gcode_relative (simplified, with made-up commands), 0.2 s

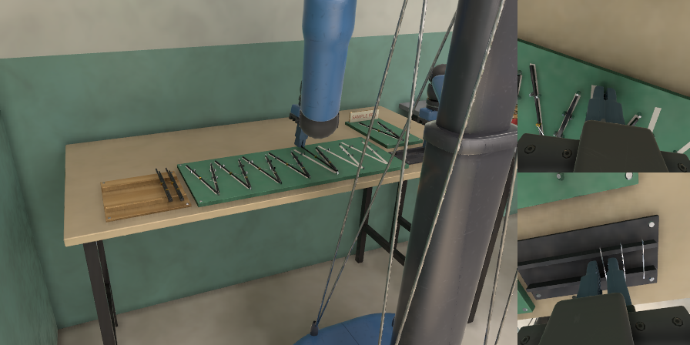R 324 -336 21, 0 0 -100, 0 -100 0, 13. L 487 56 25, 3 17 -98, 10 -98 -17, 3. Base. Camera -701 674 547, 84 -33 -43, -37 -93 0

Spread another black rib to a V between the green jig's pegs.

T1 G91 G1 X0.1 Y-0.2 Z-3.1
T2 G91 G1 X-0.9 Y12.0 Z-1.0 A-2.0 B-0.2 C3.2 S0.0
